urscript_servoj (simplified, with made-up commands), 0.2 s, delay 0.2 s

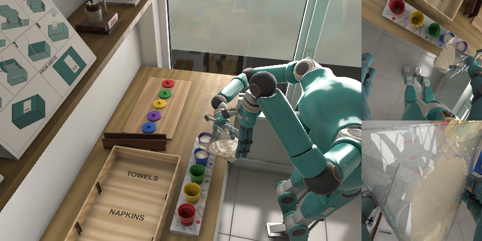R joints 57 51 -43 105 128 -36 82, 464 27 133, 3 99 -15, 54 -15 -83, 109, tips 0 -63 146, 12 64 147, -12 60 147. L joints 117 74 -46 88 -71 114 -28, 471 247 411, 21 -20 -96, 16 -96 23, 126, tips 0 75 145, 12 -74 147, -12 -74 147. Torso joints 445. Base. Camera 646 1005 1170, 0 -74 -67, -100 3 -3
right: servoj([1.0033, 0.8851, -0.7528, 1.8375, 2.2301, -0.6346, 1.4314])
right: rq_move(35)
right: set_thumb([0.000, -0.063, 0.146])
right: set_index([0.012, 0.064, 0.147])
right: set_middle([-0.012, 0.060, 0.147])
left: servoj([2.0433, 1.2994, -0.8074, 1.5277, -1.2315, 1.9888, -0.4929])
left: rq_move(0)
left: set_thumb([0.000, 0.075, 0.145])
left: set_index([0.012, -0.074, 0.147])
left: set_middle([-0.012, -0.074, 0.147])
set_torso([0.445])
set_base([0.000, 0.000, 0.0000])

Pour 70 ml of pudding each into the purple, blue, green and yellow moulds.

right: servoj([1.0027, 0.8857, -0.7523, 1.8389, 2.2318, -0.6341, 1.4327])
right: rq_move(66)
right: set_thumb([0.000, -0.040, 0.147])
right: set_index([0.012, 0.040, 0.150])
right: set_middle([-0.012, 0.035, 0.149])
left: servoj([2.0427, 1.2999, -0.8072, 1.5289, -1.2310, 1.9884, -0.4922])
